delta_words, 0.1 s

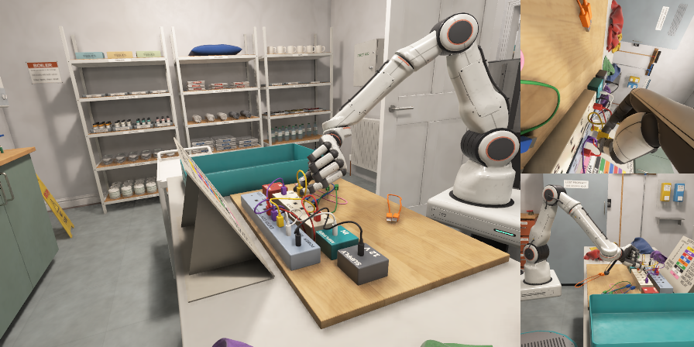R 101 271 738, -81 45 -37, 37 -8 -92, 0, tips 21 53 176, 23 82 178, 10 64 89, -15 60 79, -31 60 72. Base. Camera 388, -2 29 96, 100 6 0

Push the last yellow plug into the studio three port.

R down 11 tipaway 0t502518494i503483494m500500500r500500500l501500500 B500500500
